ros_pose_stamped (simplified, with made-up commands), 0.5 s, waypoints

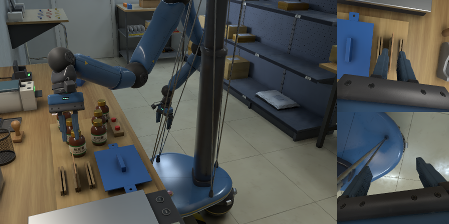R 120 -208 527, 10 3 -99, 64 -77 4, 94. L 396 731 1002, -15 49 -86, 96 28 0, 22. Base. Camera 141 1484 1465, -3 -89 -45, -100 2 2
right_pose: {position: {x: 0.1202, y: -0.2078, z: 0.5269}, orientation: {x: 0.938, y: 0.342, z: 0.054, w: 0.002}}
right_gripper: {position: 0.0940}
left_pose: {position: {x: 0.3955, y: 0.7307, z: 1.0025}, orientation: {x: -0.578, y: -0.772, z: -0.157, w: 0.212}}
left_gripper: {position: 0.0218}
base: {forward: 0.0000, left: 0.0000, turn_left: 0.000}

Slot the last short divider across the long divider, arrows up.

right_pose: {position: {x: 0.1202, y: -0.2082, z: 0.5268}, orientation: {x: 0.938, y: 0.342, z: 0.054, w: 0.002}}
left_pose: {position: {x: 0.3869, y: 0.7598, z: 0.9988}, orientation: {x: -0.558, y: -0.794, z: -0.138, w: 0.199}}
base: {forward: 0.0000, left: -0.0001, turn_left: 0.000}
